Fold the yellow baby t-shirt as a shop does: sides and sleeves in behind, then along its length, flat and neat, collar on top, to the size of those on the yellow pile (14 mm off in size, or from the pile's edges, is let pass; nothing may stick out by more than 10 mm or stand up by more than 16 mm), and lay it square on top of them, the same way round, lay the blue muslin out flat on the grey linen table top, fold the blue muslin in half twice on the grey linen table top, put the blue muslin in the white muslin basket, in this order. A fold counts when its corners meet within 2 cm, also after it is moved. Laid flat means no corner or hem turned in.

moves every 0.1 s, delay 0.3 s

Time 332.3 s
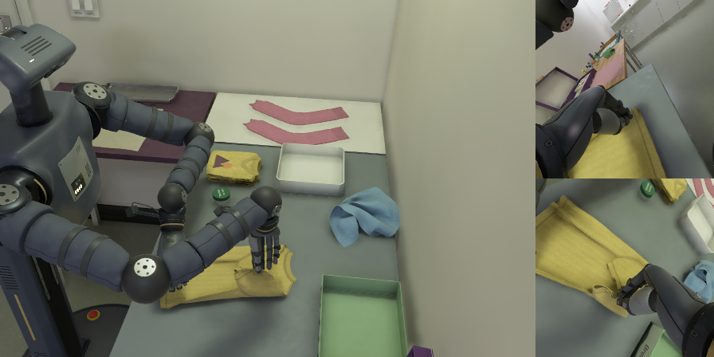C537 R495743476503590458493543590000t515539625i522552626m505549625r488547621l472549609e443693420 L439753467501597476493524597000t513453623i522449626m504449626r487450622l472447609e448716581

R498509520492500499500m500488494 L500502505496500500500t501500500i500499501
R499511518492500500500 L499502505496500500500t501499500i500501499m501503499r500502500l500501500
R499512515492500500500 L499502505496500500500t503486495i499510496m501508497r500504500l500504500
R499513513493500499500i496474488 L500503504496500500500t505473486i497518492m502512494
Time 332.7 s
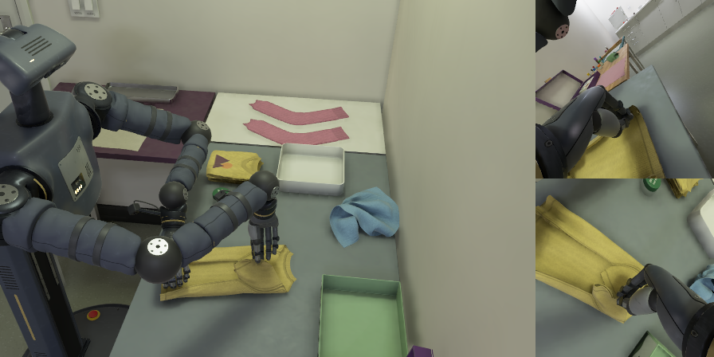C537 R495745485504584446494554584000t516539625i522552626m505549625r488547621l472549609e447692432 L439753469502595469493531595000t512455622i523450626m502449626r487449622l472447609e445718587

R499512511494500499500t506541477 L500503503496500500500t506467481i496521490m502514493
R499511508494500500500i496474487 L499503502497500500500m503513493
R500509505495500499500m502488494 L500503501498500499500i498519490
R500507504497500499500m502488493 L500502501498500499500t508468481i498519490m500515492
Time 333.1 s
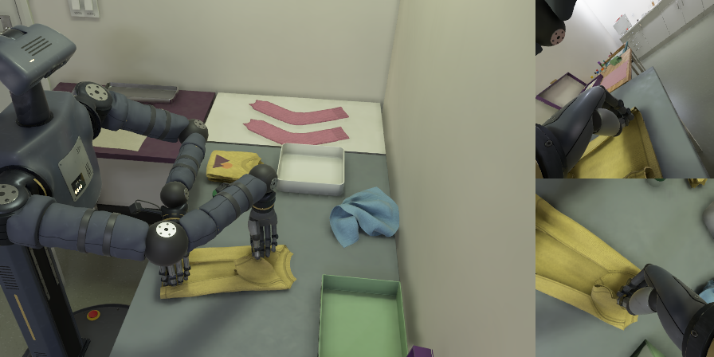C537 R494750492504577437494564577000t515541624i522552626m503548625r488547621l472549609e448692443 L439754471502593464493537593000t513451621i523453625m502451626r487453622l472450609e442720591

R500505502498500500500 Lm500516491
R499504501498500500500 L500501500499500500500
L500501500
Lm503515492
